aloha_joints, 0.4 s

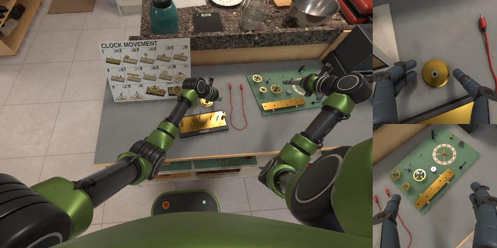R joints 45 15 110 45 -96 85, 534 -539 202, 45 -31 -84, -57 -82 0, 126, tips 0 -75 146, 12 74 147, -12 74 147. L joints -32 27 67 33 -63 84, 632 -156 45, 48 -9 -87, -32 -94 -9, 68, tips 0 43 145, 12 -42 146, -12 -42 146. Torso joints 637. Base. Camera 96 -7 822, 44 -3 -90, -7 -100 0
[-0.558, 0.471, 1.165, 0.571, -1.106, 1.471, 0.54, 0.000, 0.043, 0.145, 0.012, -0.042, 0.146, -0.012, -0.042, 0.146, 0.778, 0.258, 1.919, 0.791, -1.684, 1.486, 1.00, 0.000, -0.075, 0.146, 0.012, 0.074, 0.147, -0.012, 0.074, 0.147, 0.637, 0.000, 0.000, 0.000]

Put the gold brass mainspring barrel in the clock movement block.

[-0.559, 0.473, 1.099, 0.590, -1.042, 1.436, 0.54, 0.000, 0.043, 0.145, 0.012, -0.043, 0.146, -0.012, -0.042, 0.146, 0.778, 0.258, 1.919, 0.791, -1.684, 1.486, 1.00, 0.000, -0.075, 0.146, 0.012, 0.074, 0.147, -0.012, 0.074, 0.147, 0.638, 0.000, 0.000, 0.000]
